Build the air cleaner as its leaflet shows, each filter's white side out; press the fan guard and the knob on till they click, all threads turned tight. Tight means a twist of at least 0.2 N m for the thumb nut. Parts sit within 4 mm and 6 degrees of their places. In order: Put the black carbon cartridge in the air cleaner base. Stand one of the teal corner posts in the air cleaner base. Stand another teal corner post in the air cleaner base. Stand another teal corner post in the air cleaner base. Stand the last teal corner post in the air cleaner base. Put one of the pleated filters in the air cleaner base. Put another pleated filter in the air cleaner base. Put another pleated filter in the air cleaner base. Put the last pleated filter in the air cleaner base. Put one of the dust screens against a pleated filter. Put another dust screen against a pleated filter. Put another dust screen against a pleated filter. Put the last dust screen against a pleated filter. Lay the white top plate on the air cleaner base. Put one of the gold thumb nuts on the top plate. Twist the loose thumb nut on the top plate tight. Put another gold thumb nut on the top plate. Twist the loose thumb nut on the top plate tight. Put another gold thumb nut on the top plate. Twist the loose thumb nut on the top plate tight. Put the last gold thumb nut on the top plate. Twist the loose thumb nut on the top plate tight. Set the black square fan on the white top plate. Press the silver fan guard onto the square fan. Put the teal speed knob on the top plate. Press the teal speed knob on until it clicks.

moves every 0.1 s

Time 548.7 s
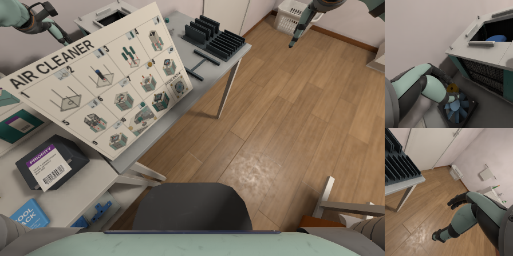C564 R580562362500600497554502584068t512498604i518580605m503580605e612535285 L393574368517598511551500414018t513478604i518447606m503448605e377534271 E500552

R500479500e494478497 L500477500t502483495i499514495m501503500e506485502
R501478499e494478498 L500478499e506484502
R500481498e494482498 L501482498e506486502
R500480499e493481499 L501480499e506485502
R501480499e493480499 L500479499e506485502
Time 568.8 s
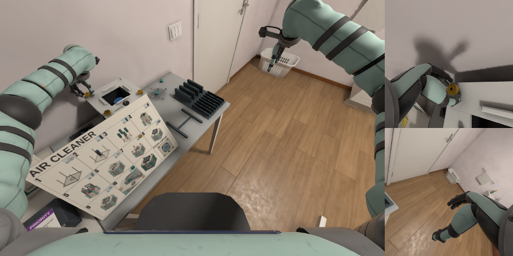C555 R580572381499600497554503584068t512498604i518580605m503580605e605542299 L374605374500600501599500511034t513484604i518437605m503438605e400556301 E500552

L503498496499486501500
hold
hold
hold
Lt500495500i500505500m500504500
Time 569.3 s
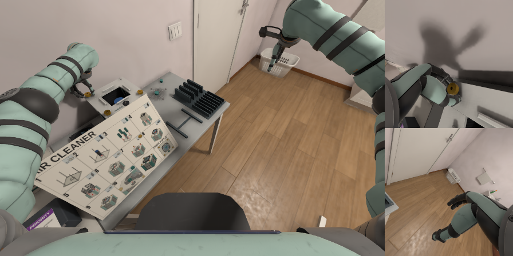C555 R580572381499600497554503584068t512498604i518580605m503580605e605542299 L374605374499600500597501523034t513484604i518437605m503438605e406555304 E500552

hold
Li500505500m500505500
Lt500496500i500505500m500505500
Li500505500m500505500
Lt500497500
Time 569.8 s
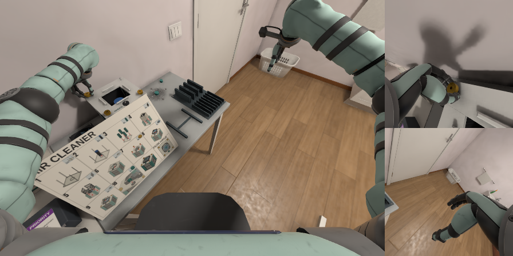C555 R580572381499600497554503584068t512498604i518580605m503580605e605542299 L375605374499600500597501523021t513479604i518444606m503445605e406555304 E500552

Lm501500500
Lt500491498i499506498m500501499
Lt501484495i499510496m500503498
Lt501483494i499511496m500504498
Lt501482494i499513496m500506498
L501498496
L501498497500508499500
L501498497500523499500t501481494i500514495
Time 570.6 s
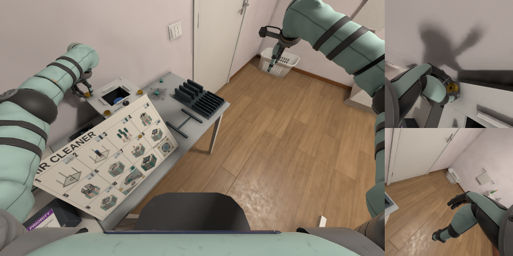C555 R580572381499600497554503584068t512498604i518580605m503580605e605542298 L375605374500600500598500518018t514476604i517445605m503446604e403556302 E500552

L501498496500536500500t501482494m501506498
L501498496500544500500t500482494
L501498497500547499500e465496467
L501499497500549499500
L502499497500549499500
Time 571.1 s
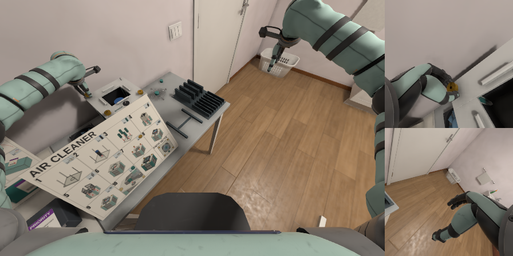C555 R580572381499600497554503584068t512498604i518580605m503580605e605542299 L375606374499600500581500441017t514476604i519445605m503446605e383555285 E500552

L502498497500549499500
L501498497500549499500
L501499497501549499500
L501498498501549499500
L501498498500548499500
